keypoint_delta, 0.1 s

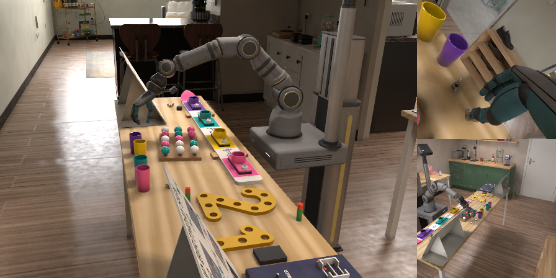R -235 510 1478, -1 100 -1, -87 -1 -50, 23, tips 13 21 105, 17 58 106, 4 57 106. Base. Camera 589, 1 36 93, 100 -2 0

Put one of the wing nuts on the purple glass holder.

R485522517504499499492499503t500500500i500500500m499501500
